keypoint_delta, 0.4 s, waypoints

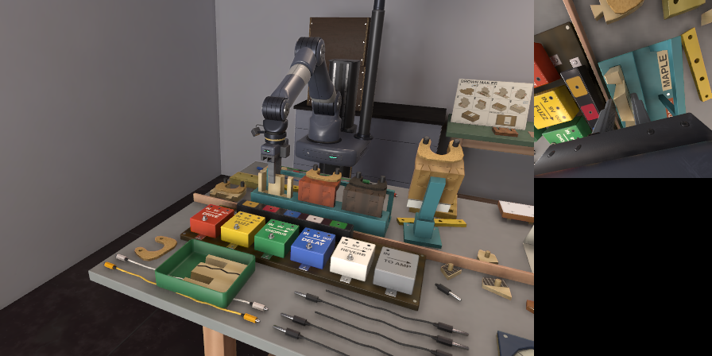R 31 453 1097, 1 100 0, 44 0 90, 30. Base. Camera 578, 1 38 92, 100 -1 0

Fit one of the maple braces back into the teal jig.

R499464508499501497503500505 B500500500
